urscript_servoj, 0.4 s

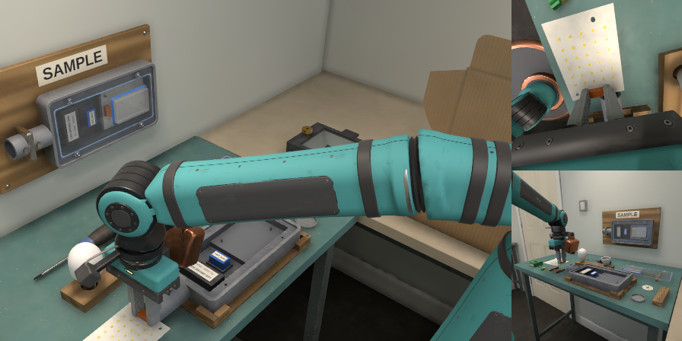R joints -46 -17 126 0 72 111, 338 290 69, 0 0 -100, 91 42 0, 23. Camera -264 468 751, 71 -43 -55, -49 -87 5
servoj([-0.8088, -0.3053, 2.1924, -0.0011, 1.2534, 1.9432])
rq_move(202)

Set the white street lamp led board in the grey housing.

servoj([-0.6722, -0.3393, 2.1726, 0.0011, 1.3106, 1.1006])
rq_move(254)
